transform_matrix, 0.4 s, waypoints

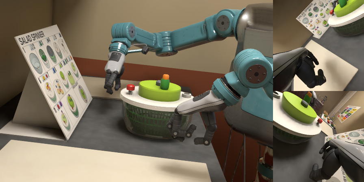R 433 -400 73, 0 0 -100, 84 54 0, 25, tips 17 19 106, 17 75 108, 6 44 74. L 572 47 85, 0 0 -100, -57 82 0, 10, tips 18 -29 107, 18 -65 108, 7 -44 74. Base. Camera 1218 541 402, -67 -70 -25, -74 66 11
right matrix: -0.536 0.844 -0.001 0.433 0.844 0.536 0.002 -0.400 0.002 0.000 -1.000 0.073; gripper: 0.025; thumb: 0.017 0.019 0.106; index: 0.017 0.075 0.108; middle: 0.006 0.044 0.074
left matrix: -0.822 -0.570 0.002 0.572 -0.570 0.822 -0.001 0.047 -0.002 -0.002 -1.000 0.085; gripper: 0.010; thumb: 0.018 -0.029 0.107; index: 0.018 -0.065 0.108; middle: 0.007 -0.044 0.074
base: 0.000 0.000 0.000

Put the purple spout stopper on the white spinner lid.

right matrix: -0.130 0.992 -0.001 0.362 0.992 0.130 0.002 -0.509 0.002 0.000 -1.000 0.088; thumb: 0.017 0.019 0.107; index: 0.017 0.074 0.108
left matrix: -0.822 -0.570 0.003 0.572 -0.570 0.822 -0.001 0.047 -0.002 -0.002 -1.000 0.085; thumb: 0.018 -0.030 0.107
